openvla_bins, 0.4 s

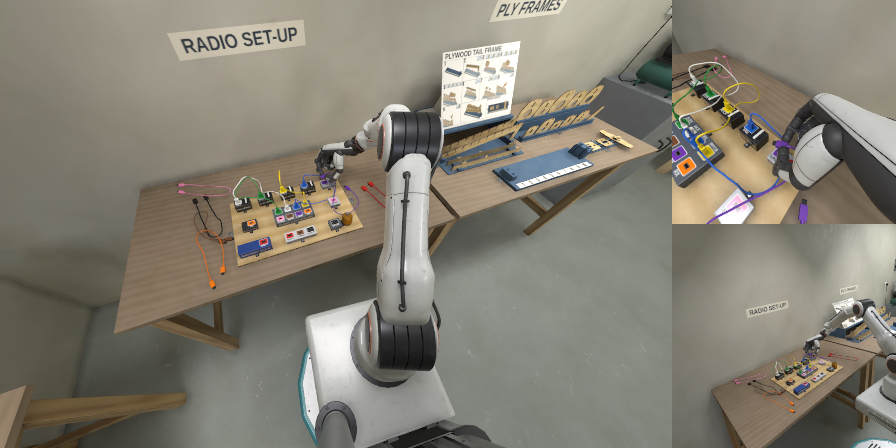R -50 -196 958, -34 77 54, -67 -60 43, 0, tips 25 52 154, 26 83 156, 9 61 94, -14 57 84, -30 58 76. Base. Camera 715, 0 -58 -81

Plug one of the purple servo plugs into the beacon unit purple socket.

128 122 119 128 128 128 1 128 128 128 128 128 128 128 130 127 127 129 127 128 128 127 128 128 128
